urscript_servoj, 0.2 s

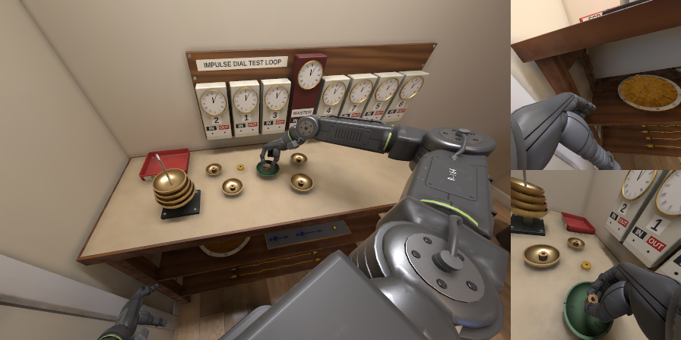R joints 91 85 -99 107 105 -44 1, 478 -338 887, -9 29 -95, 95 32 1, 10, tips 13 28 105, 21 49 105, 6 52 106, -8 33 49, -18 34 44. L joints -28 21 -8 134 20 -59 32, 336 139 705, 1 -43 -90, -100 -5 2, 81, tips 13 10 103, 18 -89 104, 3 -89 105, -11 -90 102, -24 -88 86. Torso joints 638. Base. Head -33 44. Camera 120 -47 1311, 60 -39 -70, -55 -83 0
servoj([1.5892, 1.4764, -1.7355, 1.8654, 1.8240, -0.7659, 0.0250]) # right
rq_move(222) # right
set_thumb([0.013, 0.028, 0.105]) # right
set_index([0.021, 0.049, 0.105]) # right
set_middle([0.006, 0.052, 0.106]) # right
set_ring([-0.008, 0.033, 0.049]) # right
set_little([-0.018, 0.034, 0.044]) # right
servoj([-0.4873, 0.3669, -0.1443, 2.3343, 0.3419, -1.0267, 0.5521]) # left
rq_move(0) # left
set_thumb([0.013, 0.010, 0.103]) # left
set_index([0.018, -0.089, 0.104]) # left
set_middle([0.003, -0.089, 0.105]) # left
set_ring([-0.011, -0.090, 0.102]) # left
set_little([-0.024, -0.088, 0.086]) # left
set_torso([0.638])
set_base([0.000, 0.000, 0.0000])
set_head([-0.5846, 0.7726])

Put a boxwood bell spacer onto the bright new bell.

servoj([1.7156, 1.4389, -1.6973, 1.9044, 1.8240, -0.9026, 0.1269]) # right
rq_move(255) # right
set_thumb([0.013, 0.037, 0.102]) # right
set_index([0.020, 0.045, 0.104]) # right
set_middle([0.005, 0.046, 0.104]) # right
set_ring([-0.008, 0.034, 0.048]) # right
servoj([-0.4871, 0.3661, -0.1435, 2.3332, 0.3428, -1.0264, 0.5505]) # left
set_base([0.000, 0.000, 0.0002])
